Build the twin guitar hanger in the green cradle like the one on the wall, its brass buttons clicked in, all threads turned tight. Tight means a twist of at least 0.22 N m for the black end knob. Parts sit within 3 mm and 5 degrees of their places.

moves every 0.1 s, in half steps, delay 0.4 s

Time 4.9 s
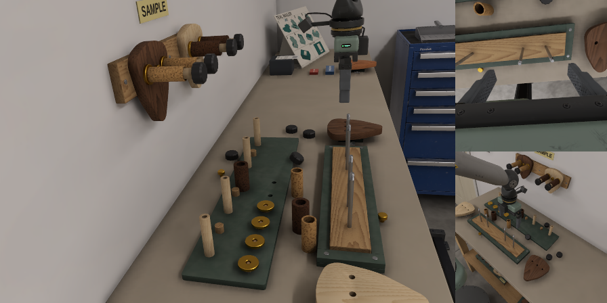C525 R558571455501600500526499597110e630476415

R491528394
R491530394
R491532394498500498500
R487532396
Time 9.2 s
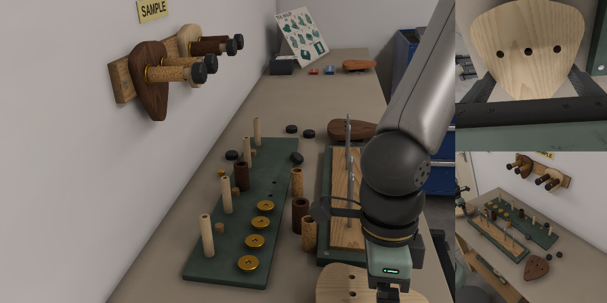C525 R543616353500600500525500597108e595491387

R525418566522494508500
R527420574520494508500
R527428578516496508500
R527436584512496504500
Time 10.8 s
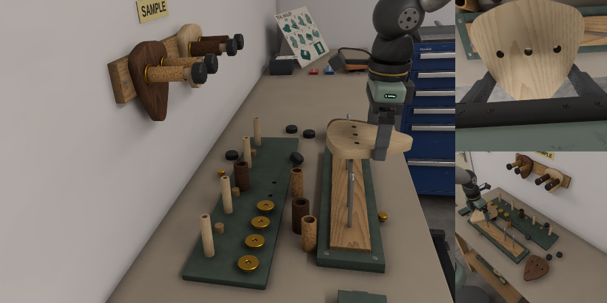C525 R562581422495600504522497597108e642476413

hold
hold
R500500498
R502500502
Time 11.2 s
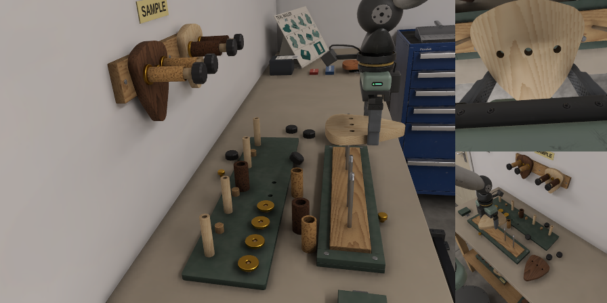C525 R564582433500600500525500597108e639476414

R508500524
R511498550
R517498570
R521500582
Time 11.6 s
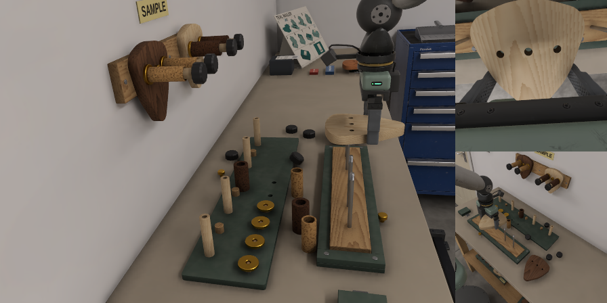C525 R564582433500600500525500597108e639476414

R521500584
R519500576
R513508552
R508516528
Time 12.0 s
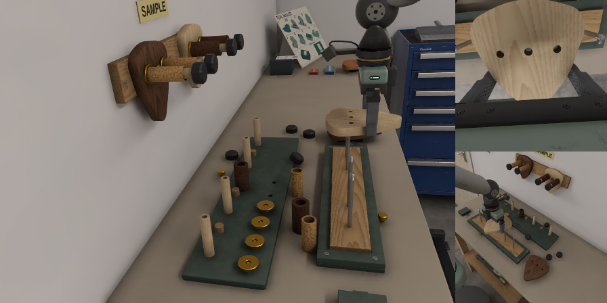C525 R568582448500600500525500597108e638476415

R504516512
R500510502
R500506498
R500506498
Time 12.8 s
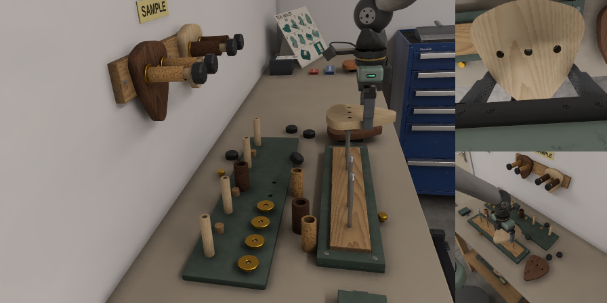C525 R571586460500600500525500597108e631476416

R500540500
R500556500
R500562500e438512499
R500566500e434514499
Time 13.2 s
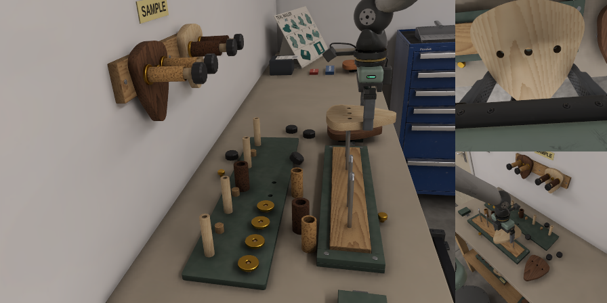C525 R571588460500600500525500597108e630476416

R500566500e438518507
R502560500
R500552500
R500536500
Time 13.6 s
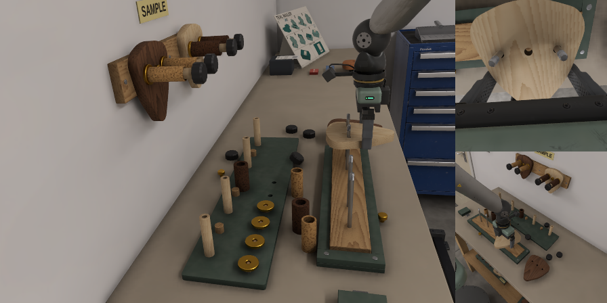C525 R571601460500600500525500597108e617479416

R500520500
R500508500
hold
hold
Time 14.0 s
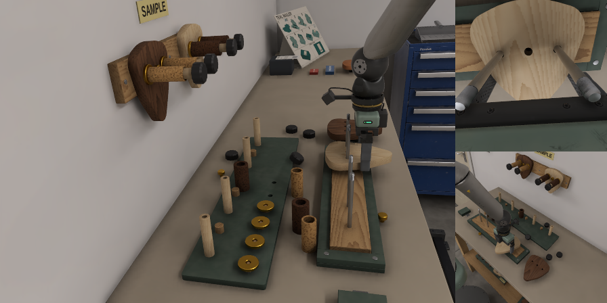C525 R571613460500600500525500597108e607482418

R500500500500500500510
hold
hold
hold
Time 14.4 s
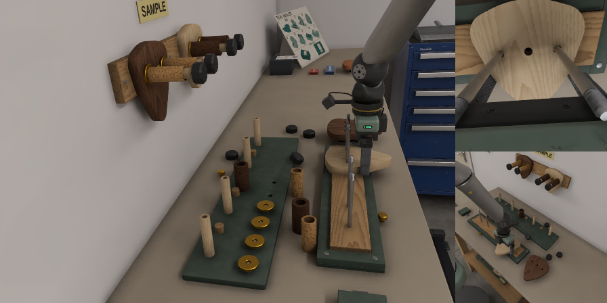C525 R571614460500600500525500597108e606483419

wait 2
R506490498
R514480496
R518474494
R516472490
R510472472502500504500
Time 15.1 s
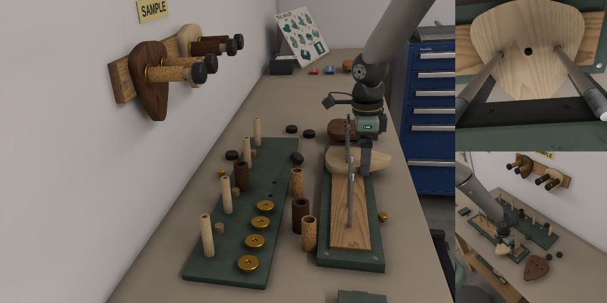C525 R571614460500600500525500597110e607482419

R503476450502502508500
R495486430504502506500
R487496414504502500460
R483502406502502496460
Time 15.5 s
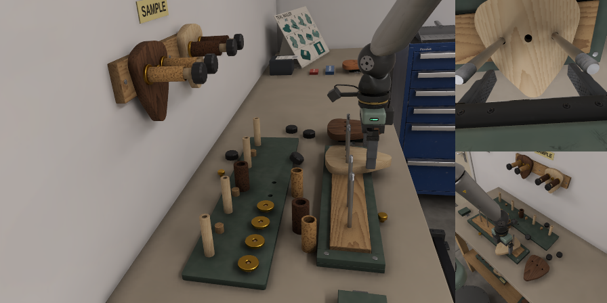C525 R575608458499600500525500597110e617479416

R483508406502502496460
R483514408500502496460
R483520408496500496466
R483524414494498498500
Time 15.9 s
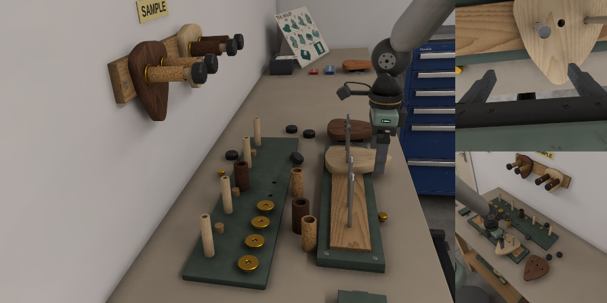C525 R573606441496600503527498596090e626477413

R483522424494498500500
R487518444496498500500
R493514464496498500500
R496508482
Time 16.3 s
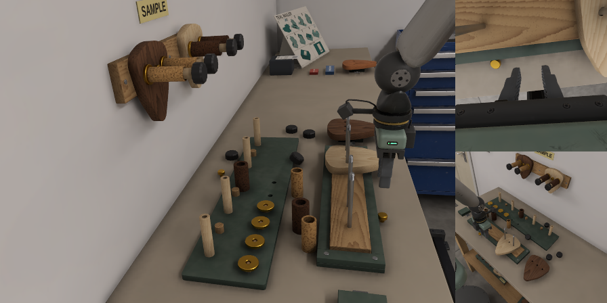C525 R570609421500600503527497596031e621478408

hold
hold
hold
hold
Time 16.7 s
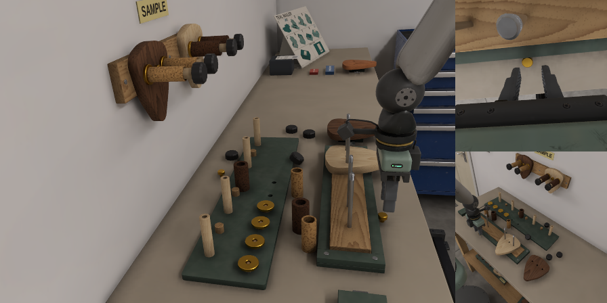C525 R567613410500600500526500597031e617479405

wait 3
R500512502
R502526500
R502528500500500498500
R502522500
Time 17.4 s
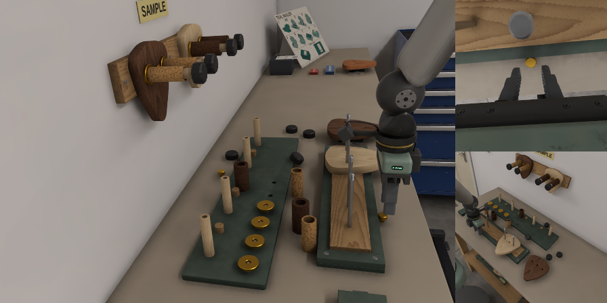C525 R567613410500600500526500597031e617479405

R500514500
hold
hold
R500498500500500500469
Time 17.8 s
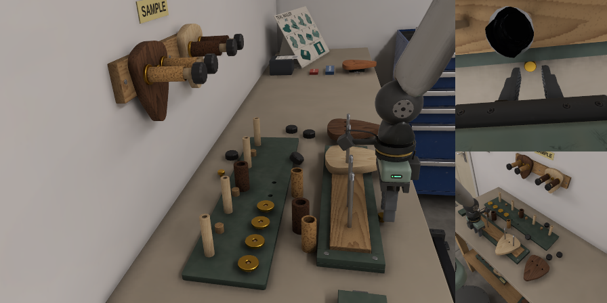C525 R568618410500600500526500597031e611481403

hold
R500500500
hold
hold
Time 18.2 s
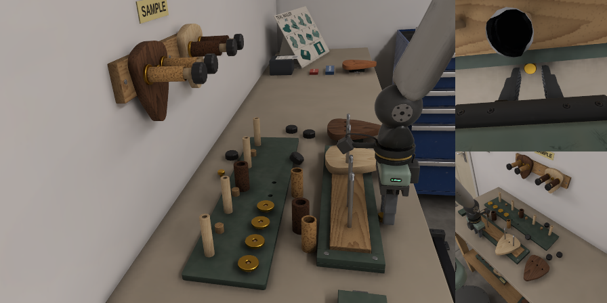C525 R568619410500600500526500597018e610481403

hold
R500474500
R498448500
R488434496496504502500
R476428494492512502500
R466418492488516500500
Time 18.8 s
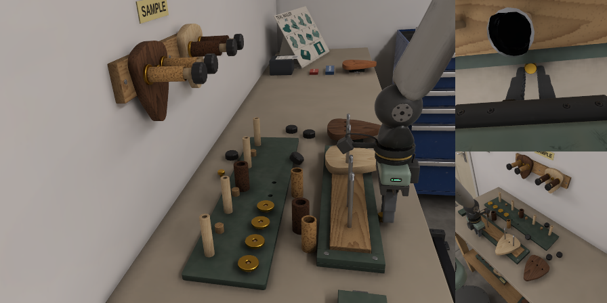C525 R568618410501600500526500597017e610481403

R456412489488514500500
R446414487490512502500
R436422485490512502500
R422446485492508502500
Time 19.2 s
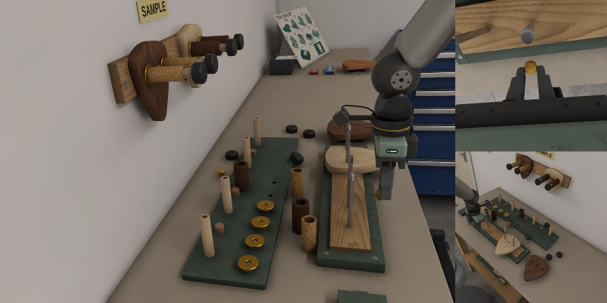C525 R564603409499600496531504595017e623477407

R408474483496500504500
R404506479502494504500
R408534479506492504500e411526459
R414554477508488504500
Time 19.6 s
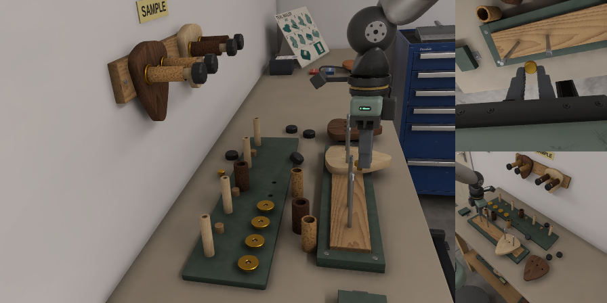C525 R549584406498599487540512591017e626477408

R422564475510486504500
R432572475510488504500
R442578473510488502500
R462582471508490496500
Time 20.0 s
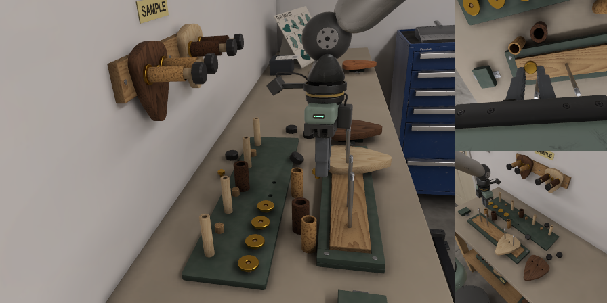C525 R529589401496599490534510593017e607482400

R480582470506494494500
R494564478504498496500
R502542486504500496500
R504520494
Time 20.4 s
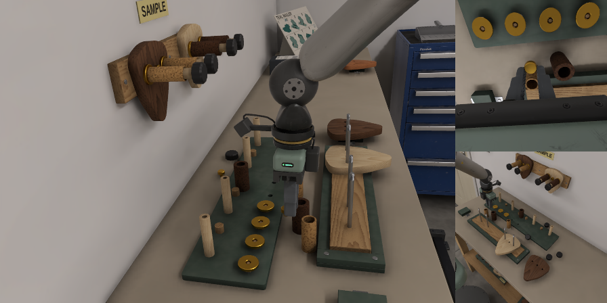C525 R516606394497600497526503597017e589493392

hold
R502500500
hold
hold
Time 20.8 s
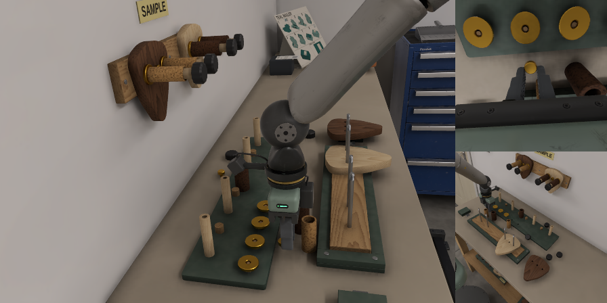C525 R516616391500600500525500597017e583498388

R500504500
R500510500
R500512500
R500510500
hold
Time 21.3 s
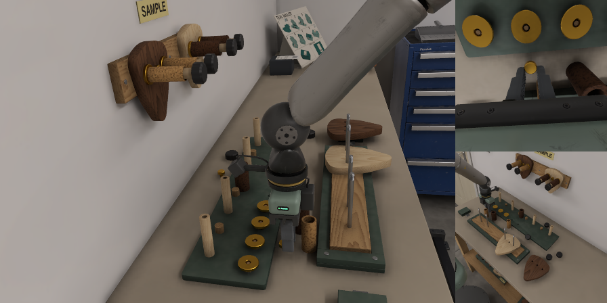C525 R516616391500600500525500597017e583498388

hold
hold
R500500500500500500511
hold
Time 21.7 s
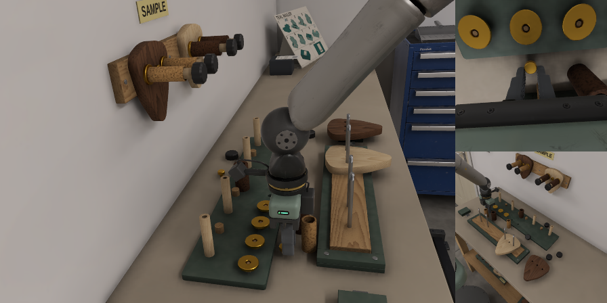C525 R516619391500600500525500597017e582499388

hold
hold
hold
hold
R500480500
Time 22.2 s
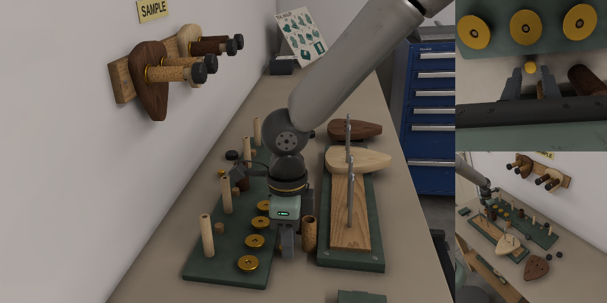C525 R516619391500600500525500597028e582499388

R500460504
R500450518500488502500
R499450536502476504500
R509448556504474506500
R517444570502474506500
R529446580500478504500
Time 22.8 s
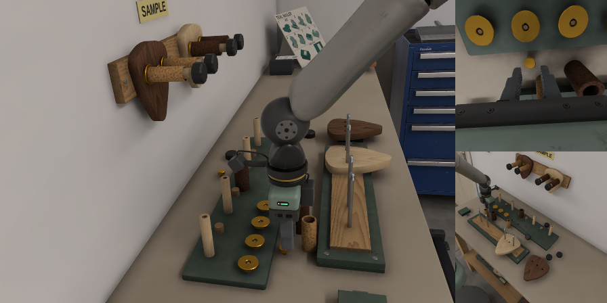C525 R516612392499600500521500598028e586496390

R539450585500484502540e549468537
R549456585500488500540
R555460587498490500540
R559466589496492500540
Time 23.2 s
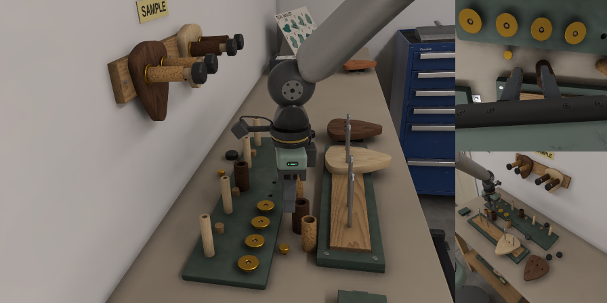C525 R519600407495600501502499600028e595488399

R561468585496494498527
R561470583498496498500
R563472585498496498500
R565474585496496498500
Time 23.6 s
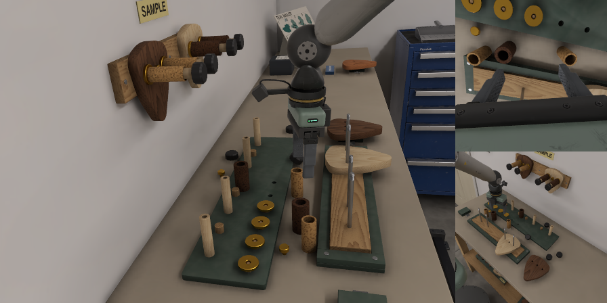C525 R531591427494600498494501600109e607482408

R565478585496498498500
R565482587496500498500
R565486587496500498500
R565492587
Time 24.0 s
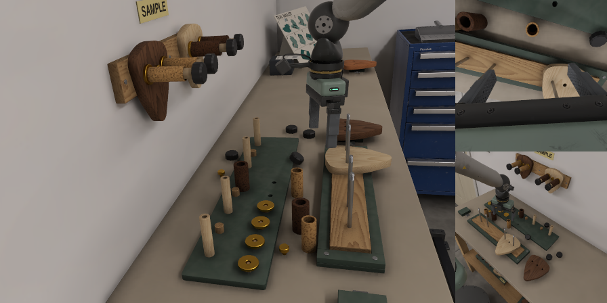C525 R545584446496600496491504599110e617479414

R563500587498504498500
R563510589500508498500
R561518591500510496500
R559526589502512496500
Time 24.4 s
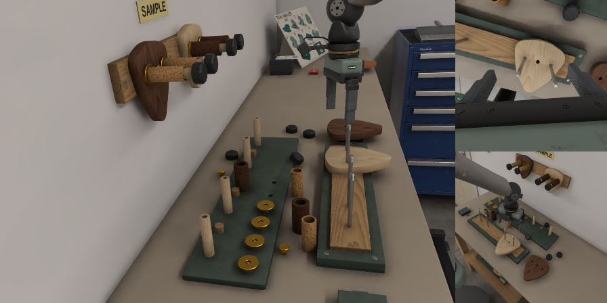C525 R559581465496600493490507599110e621478418

R557538587504516496500
R553546585504520496500e453522539
R549550585506522496500e449528545
R545556581508522498500e453530549
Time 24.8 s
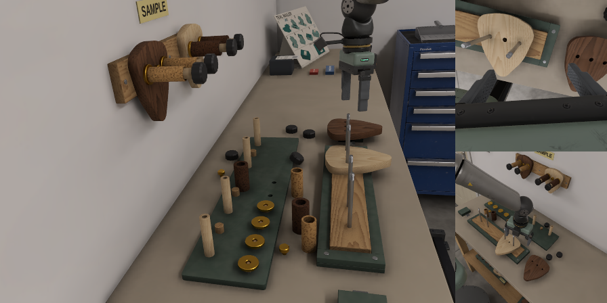C525 R573585485498600492498508600110e616480424

R541556571508522498500
R527546552506520498500
R516534532504516498500
R506518514
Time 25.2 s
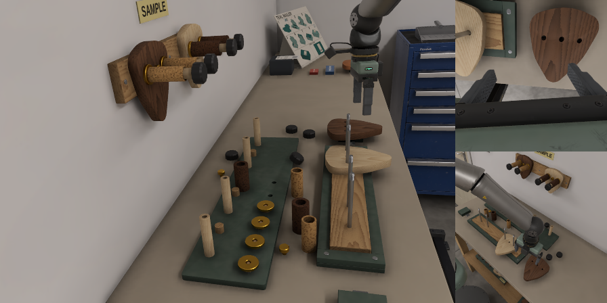C525 R584596504499600496514504599110e606486435

hold
R500500500
hold
R500502500
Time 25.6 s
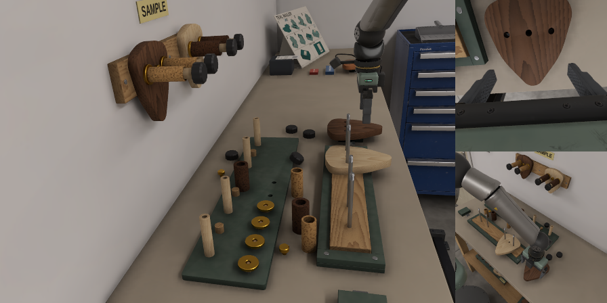C525 R588604512500600499525501597110e601490441

R496520498
R494538498
R492546500
R492542502
R490532502
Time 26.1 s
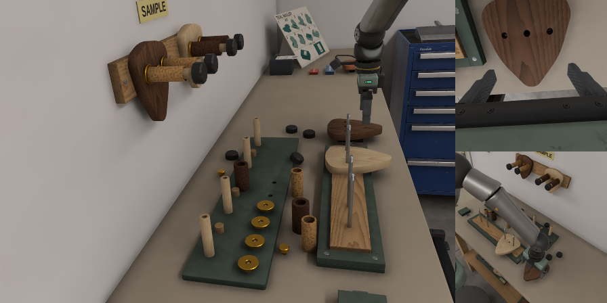C525 R588606512500600500525500597110e600491442

R488520502
R492508502
R498502502
hold
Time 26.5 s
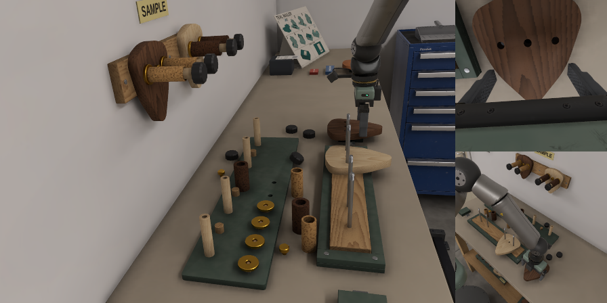C525 R586615512500600499525500597110e596495446

R500500500502500500460
R500500500502500500460
R500500500500500500460
R500500500500500500490
R500500500500500500490
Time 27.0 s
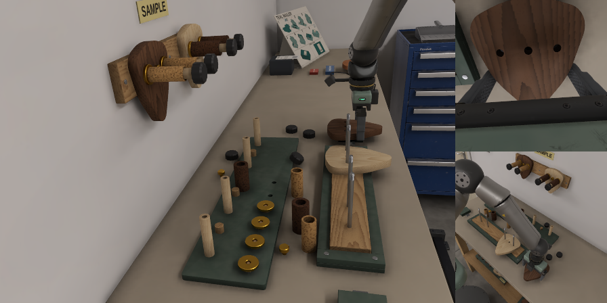C525 R585616512500600500525500597110e595496447

R500500500500500500490
hold
hold
hold
hold
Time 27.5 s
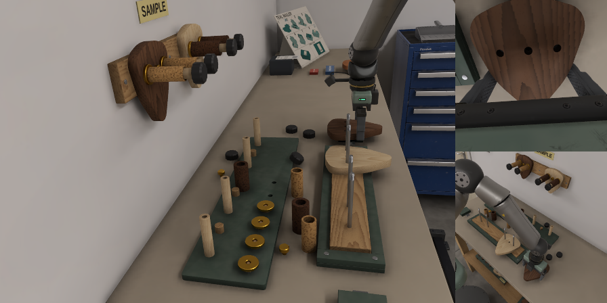C525 R585616512500600500525500597107e595496447

R500494500
R500484496500502502500
R496464480496506506500
R493442462492512512500
R489426444488516516500
R487420432488516516500
R485422424488514516500
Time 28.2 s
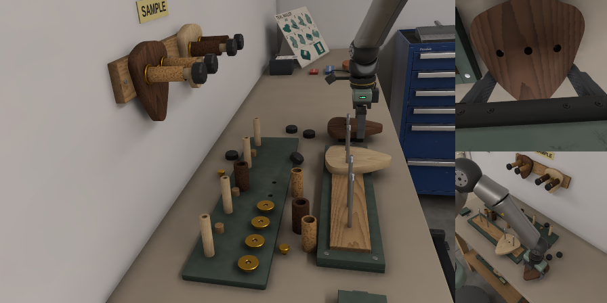C525 R585612510498600499527501596107e598493444

R483426418490512514500
R479436414492508508500
R475448408496504504500
R473460404500500500500
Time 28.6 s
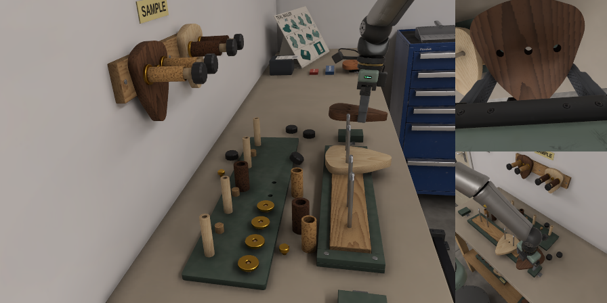C525 R582595496486599492537513592107e612483432

R473470402504496498500
R469482402508494494500
R469490400510492490500
R469496400510488488500
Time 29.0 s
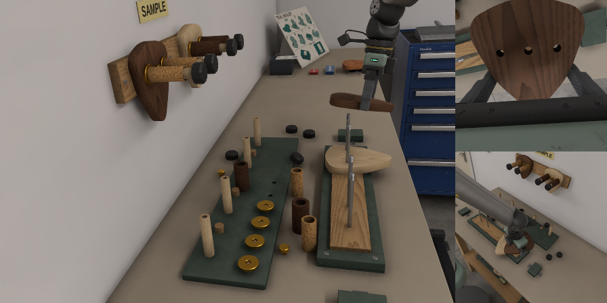C525 R577583476482598490540517590107e630477420

R469498402510488488500
R469500404508488488500
R473502412504488488500
R479504432502490490500
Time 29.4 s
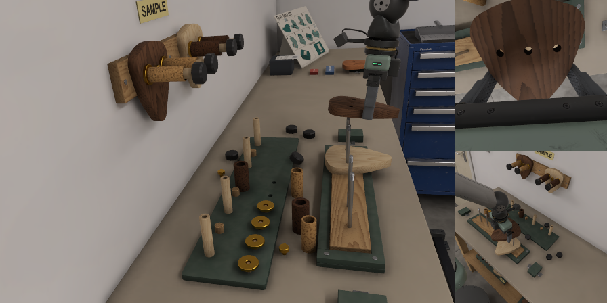C525 R570581453489599496535507593107e642476414

R487502456500492492500
R494500478
hold
R500500500
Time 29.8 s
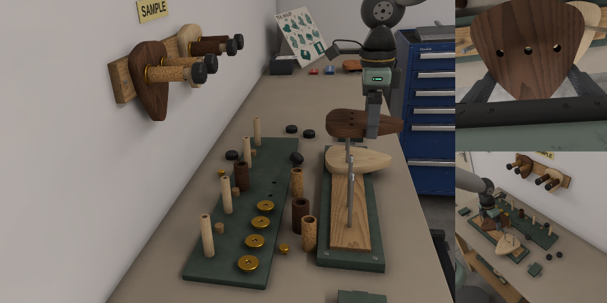C525 R565581436498600501528500596107e641475413

hold
R498500498
R494498476
R487498452
R481498430
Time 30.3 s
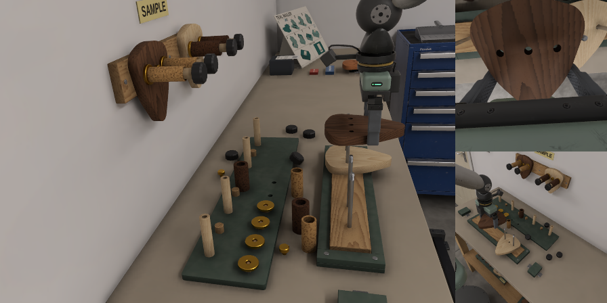C525 R564582432501600500525500597107e638476412

R477500418
R477500416
R479500424
R485510448
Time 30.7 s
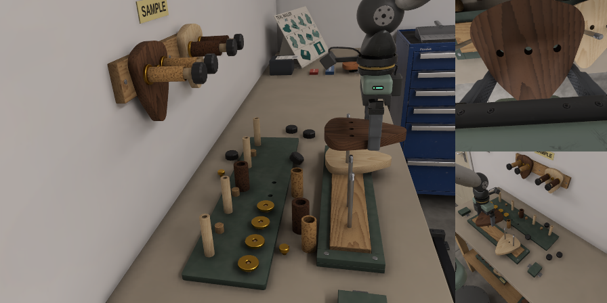C525 R561582422501600501525499597107e638476412

R492518472
R496514488
R500508496
R500506500
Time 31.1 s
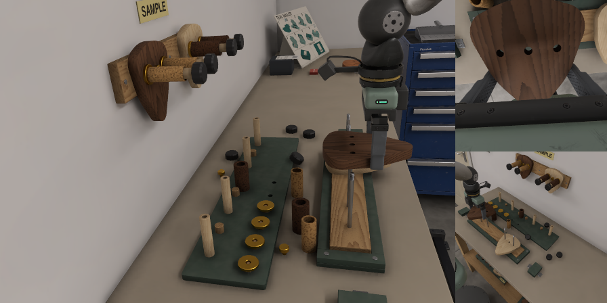C525 R557583406501600501525499597107e633476410

R500506502
hold
hold
hold
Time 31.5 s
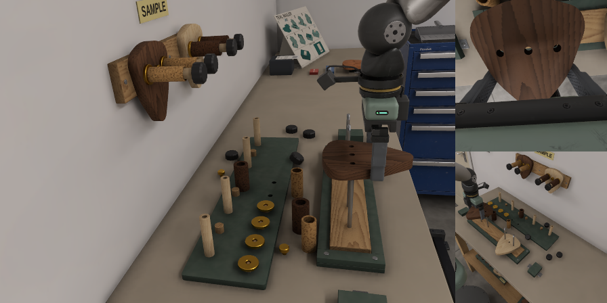C525 R557585404500600500525500597107e631476409

R500520500
R500542500
R500556500
R500562500
R500566500
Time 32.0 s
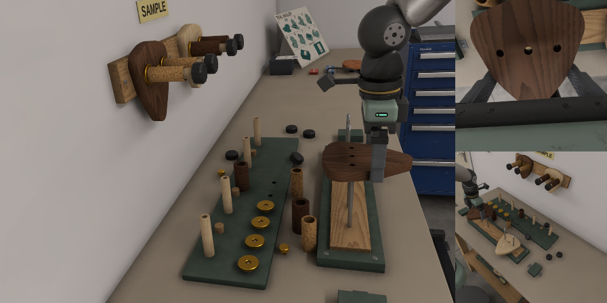C525 R557586405500600500525500597107e630476409

R500564500
R502558500
R500552500
R500536500e466512490
